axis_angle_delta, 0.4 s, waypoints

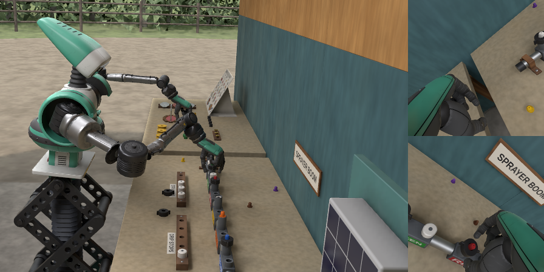R 559 -94 982, 1 1 -100, 100 -8 1, 25, tips 15 19 124, 15 74 125, 7 44 68, -10 42 59, -22 40 52. L 450 447 1028, 0 1 -100, -100 0 0, 12, tips 15 -28 125, 15 -66 126, 7 -44 74, -10 -40 66, -22 -39 60. Base. Camera 408 -1854 1632, 6 96 -28, 100 -5 4

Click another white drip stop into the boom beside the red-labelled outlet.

right position: -8.4 7.0 -1.7; rotation: -0.04 0.02 1.00 10.7; gripper: 2.4; thumb: 0.0 0.1 0.0; index: 0.1 0.0 0.0; middle: 0.0 0.0 0.6; ring: 0.0 -0.3 0.5; little: 0.1 -0.2 0.7
left position: 0.0 0.0 0.0; gripper: 1.3; thumb: 0.0 0.0 0.0; index: 0.0 0.0 0.0; middle: 0.0 0.0 0.0; ring: 0.0 0.0 0.0; little: 0.0 0.0 0.0
base: 0.0 0.0 0.0
